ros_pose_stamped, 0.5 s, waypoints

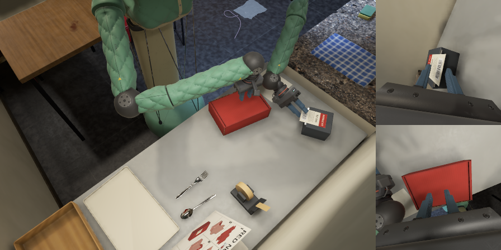R 718 50 186, 0 0 -100, -14 -99 0, 30. L 889 266 83, 91 20 -35, -31 -22 -93, 36. Base. Camera 1205 -505 1151, -45 23 -86, 54 84 -5
right_pose: {position: {x: 0.7177, y: 0.0501, z: 0.1856}, orientation: {x: -0.997, y: 0.072, z: 0.001, w: 0.001}}
right_gripper: {position: 0.0297}
left_pose: {position: {x: 0.8894, y: 0.2660, z: 0.0831}, orientation: {x: -0.677, y: 0.466, z: -0.389, w: 0.416}}
left_gripper: {position: 0.0360}
base: {forward: 0.0000, left: 0.0000, turn_left: 0.000}

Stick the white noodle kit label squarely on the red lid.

right_pose: {position: {x: 0.7175, y: 0.0499, z: 0.1857}, orientation: {x: -0.997, y: 0.072, z: 0.001, w: 0.001}}
left_pose: {position: {x: 0.8892, y: 0.2660, z: 0.0835}, orientation: {x: -0.677, y: 0.466, z: -0.389, w: 0.417}}
left_gripper: {position: 0.0000}
